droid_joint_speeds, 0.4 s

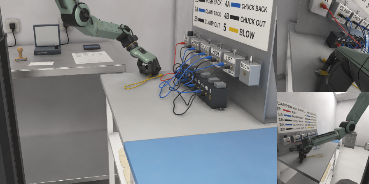R joints -46 24 52 -41 -70 105, 578 329 2, 14 11 -98, 73 -68 3, 9, tips 22 36 129, 23 76 131, 8 52 89, -14 49 79. Torso joints 840. Base. Camera 219 -1326 477, 17 93 -32, 98 -18 -1

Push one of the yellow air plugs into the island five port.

[0.02, -0.01, 0.00, 0.05, 0.03, -0.02, 0.92, 0.000, 0.000, 0.000, 0.000, 0.000, 0.000, 0.000, 0.000, 0.000, 0.000, 0.000, 0.000, 0.000, 0.000, 0.000, 0.000]
